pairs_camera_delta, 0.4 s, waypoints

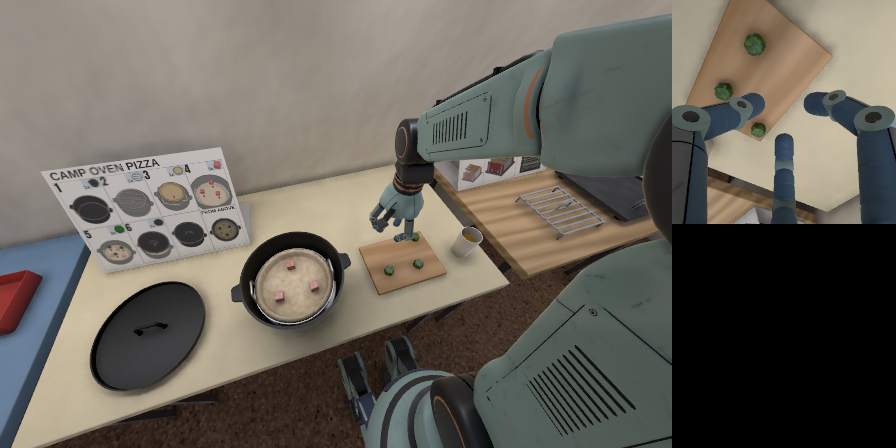R 144 13 577, -1 61 79, -39 -73 56, 38, tips 0 -27 147, 24 14 147, -23 14 147. Base. Camera 619, 0 -61 -79

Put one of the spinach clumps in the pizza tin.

position x=+87 y=-7 z=+77 rotation rx=+0.2 ry=+0.4 rz=-0.3 thumb thumb_x=+0 thumb_y=+0 thumb_z=+0 index index_x=+0 index_y=+0 index_z=+0 middle middle_x=+0 middle_y=+0 middle_z=+0 | base forward=+0 left=+0 turn_left=+0.0
